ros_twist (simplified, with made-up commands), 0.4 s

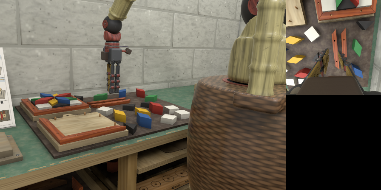R 685 -34 955, -1 0 -100, 97 -25 -1, 34. Base. Camera -138 673 1186, 65 -73 -23, -74 -67 5

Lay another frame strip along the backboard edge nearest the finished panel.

twist: {linear: {x: 0.010, y: -0.023, z: -0.065}, angular: {x: 0.01, y: 0.00, z: 0.10}}
gripper: {position: 0.034}
cmd_vel: {linear: {x: 0.000, y: 0.000}, angular: {z: 0.000}}
